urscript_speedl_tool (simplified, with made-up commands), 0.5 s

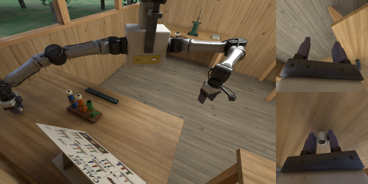R -698 662 523, -1 100 0, -31 0 95, 34. L 410 492 514, 0 100 0, -93 0 -37, 60. Base. Camera 692, 4 67 74, 100 -6 0

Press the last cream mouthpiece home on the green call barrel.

right: speedl(in_tool([-0.186, -0.069, -0.095, -0.02, 0.11, 0.11]), a=5)
right: rq_move(178)
left: speedl(in_tool([0.000, 0.000, 0.000, 0.00, 0.00, 0.00]), a=5)
left: rq_move(93)
set_base([0.000, 0.000, 0.000])
